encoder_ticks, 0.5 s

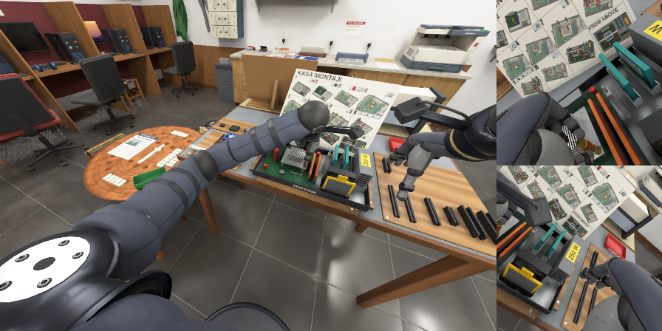R joints 106 47 -80 119 -105 92 -110, 499 -151 996, 0 0 -100, 100 0 0, 96, tips 15 -12 123, 21 106 124, 4 106 125, -13 107 122, -28 104 102. L joints 69 16 -55 92 35 -99 55, 617 46 890, 1 0 -100, -100 -2 -1, 8, tips 16 -31 124, 15 -63 125, 7 -45 70, -10 -41 63, -22 -41 56. Torso joints 545. Base. Camera 125 36 1262, 66 32 -68, 44 -90 0
3249,2579,1141,3399,848,3096,802,96,15,-12,123,21,106,124,4,106,125,-13,107,122,-28,104,102,2839,2230,1426,3097,2442,919,2669,8,16,-31,124,15,-63,125,7,-45,70,-10,-41,63,-22,-41,56,545,0,0,2048

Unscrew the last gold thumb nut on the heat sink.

3249,2579,1141,3399,848,3096,802,96,15,-12,123,21,106,124,4,106,125,-13,107,122,-28,104,102,2839,2229,1426,3097,2442,919,2669,0,5,-39,124,27,-55,124,7,-45,69,-10,-41,63,-22,-41,56,545,0,0,2048
